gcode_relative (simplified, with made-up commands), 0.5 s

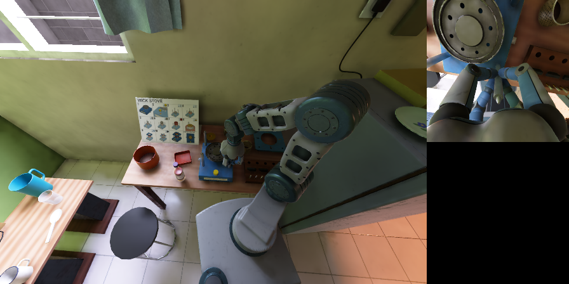R 371 -8 125, 0 0 -100, -73 -68 0, 9, tips 0 -13 156, 15 0 156, 0 14 156, -13 0 155. Base. Head -11 52. Camera 14 149 772, 60 -12 -79, -19 -98 0

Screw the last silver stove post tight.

G91 G1 X0.5 Y-0.4 Z-0.1 A0.0 B0.0 C42.6 S26.1
M100 (thumb) 0.0 -20.1 7.5
M100 (index) 25.1 1.0 10.7
M100 (middle) 0.0 27.7 11.7
M100 (ring) -27.1 1.0 11.8
